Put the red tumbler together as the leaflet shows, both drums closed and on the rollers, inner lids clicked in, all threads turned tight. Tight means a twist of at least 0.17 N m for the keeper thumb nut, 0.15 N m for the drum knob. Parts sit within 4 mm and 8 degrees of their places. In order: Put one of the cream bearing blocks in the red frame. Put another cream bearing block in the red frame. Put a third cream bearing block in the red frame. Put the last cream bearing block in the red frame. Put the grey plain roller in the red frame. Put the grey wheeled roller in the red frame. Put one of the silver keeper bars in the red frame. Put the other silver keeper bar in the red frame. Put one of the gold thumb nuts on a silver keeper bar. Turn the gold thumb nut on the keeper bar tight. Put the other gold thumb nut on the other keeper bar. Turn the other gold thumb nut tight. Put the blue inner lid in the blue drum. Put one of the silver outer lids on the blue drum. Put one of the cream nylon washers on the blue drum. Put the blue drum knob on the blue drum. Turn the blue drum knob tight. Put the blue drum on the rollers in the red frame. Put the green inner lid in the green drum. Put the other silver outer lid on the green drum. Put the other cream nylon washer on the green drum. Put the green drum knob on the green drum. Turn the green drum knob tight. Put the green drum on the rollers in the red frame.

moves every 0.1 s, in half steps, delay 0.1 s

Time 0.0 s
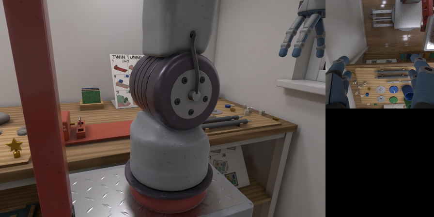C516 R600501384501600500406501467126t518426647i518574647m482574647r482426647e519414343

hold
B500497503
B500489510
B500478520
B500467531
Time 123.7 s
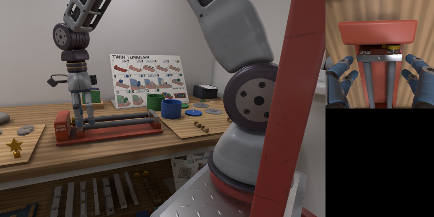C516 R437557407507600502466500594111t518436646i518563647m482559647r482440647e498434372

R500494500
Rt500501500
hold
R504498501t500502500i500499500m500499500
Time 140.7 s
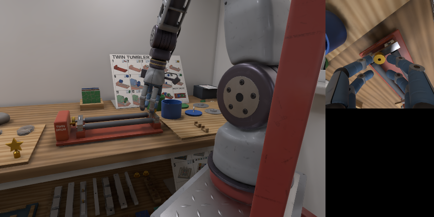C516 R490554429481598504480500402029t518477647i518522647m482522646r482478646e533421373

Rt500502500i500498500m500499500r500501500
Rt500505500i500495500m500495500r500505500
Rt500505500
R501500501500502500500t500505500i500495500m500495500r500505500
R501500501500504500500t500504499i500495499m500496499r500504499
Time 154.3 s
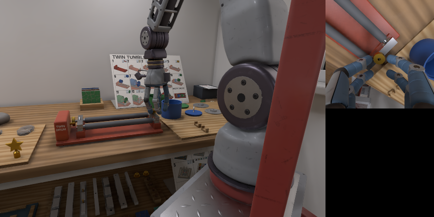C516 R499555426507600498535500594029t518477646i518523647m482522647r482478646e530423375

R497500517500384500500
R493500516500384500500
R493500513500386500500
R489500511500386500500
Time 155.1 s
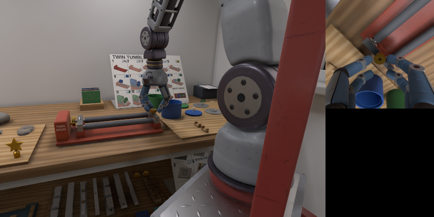C516 R495555432501600506402500521029t518477646i518523647m482522647r482478646e530423375

R484500496499390501500
R486500495499392501500
R487500490501390501500
R490500487501390501500
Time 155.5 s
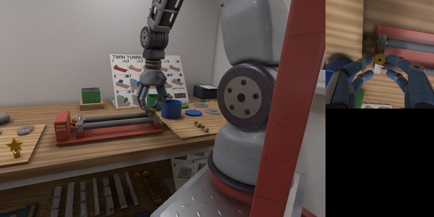C516 R492555431496600505418500442029t518477646i518523647m482522647r482478646e529423375

R493500487500402500500
R497500489500422500500
R498500493500450500500
R500500497500478500500
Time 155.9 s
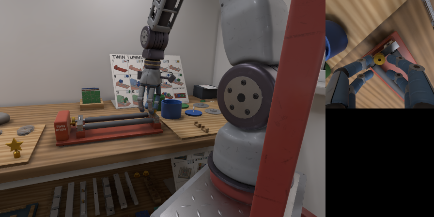C516 R490555429493600502476500403029t518477646i518523647m482522647r482478646e530423375

hold
hold
Ri500499500m500499500
Rt500503500i500495500m500496500r500503500
R500500500500502500500t500505500i500494500m500495500r500504500
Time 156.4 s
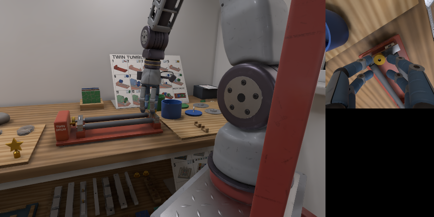C516 R490555428493600501486500401029t518477646i518522647m482522647r482478646e530423375

Ri500494500m500495500
R500500500500504500500t500504500m500496500r500504500
R500500503500510500500t500503499i500495498m500496498r500503499
R501500504500520500500t500509497i500485494m500488495r500512496
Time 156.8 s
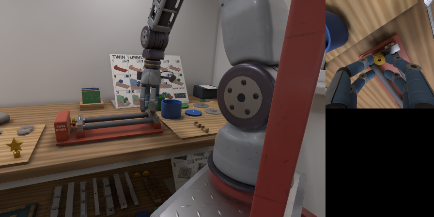C516 R490555428493600501483500401021t518481647i518518647m482516647r482482646e530423375

R502500507500546500500t500515493i500477489m500480490r500519491
R504500510500574500500t500516493i500474488m500480491r500519491
R507500513500594500500t500517493i500474488r500514494
R510500513500606500500r500512495
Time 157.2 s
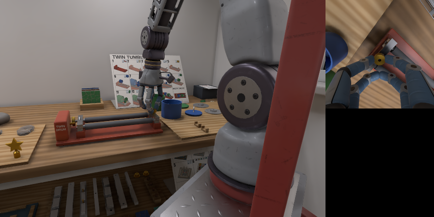C516 R491555430494600504445500417018t518483646i518517646m482504641r482493642e530423375

R513500510500610500500
R514500508500610500500i500475489m500489495r500511495
R516500504499612499500
R516500501499612499500t500514494i500476490m500491496r500510496
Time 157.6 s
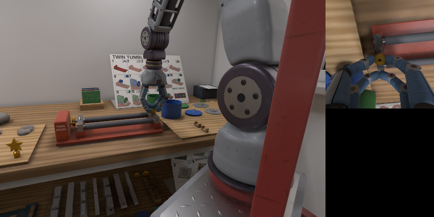C516 R494556432498600507401499483017t518484646i518517646m482504642r482493642e530423375

R516500498501612499500i500477490r500509496
R517498494501614499500t500513495i500478491m500492496r500508496
R514500491500616500500
R511500489500616500500m500493497r500507497
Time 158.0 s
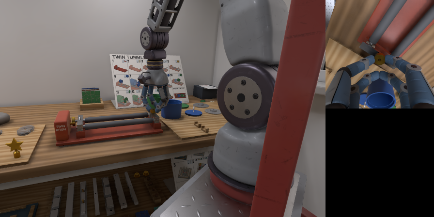C516 R497555431504600505422500563018t518483646i518517647m482505642r482493643e530423375

R510500487499616499500t500513495i500479492
R507500484499616499500t500512495i500480492m500494497r500506497
R503500483501618499500i500482493m500495498r500505498
R498500482501618499500t500512496m500496498
